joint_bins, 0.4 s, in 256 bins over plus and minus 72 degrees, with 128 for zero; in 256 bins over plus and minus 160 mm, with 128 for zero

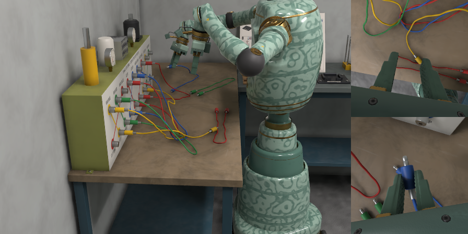R joints 68 60 -69 105 92 -77 35, 531 -275 958, 37 23 -90, 51 -86 -1, 16. L joints 71 73 -41 132 143 -137 106, 372 326 1112, 19 0 -98, 0 -100 -1, 34. Torso joints 347. Base. Camera 249 1916 1586, 12 -91 -39, -99 -11 -3

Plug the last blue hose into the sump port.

134 119 122 134 114 108 193 1 128 128 128 128 128 128 128 78 128 128 128 128
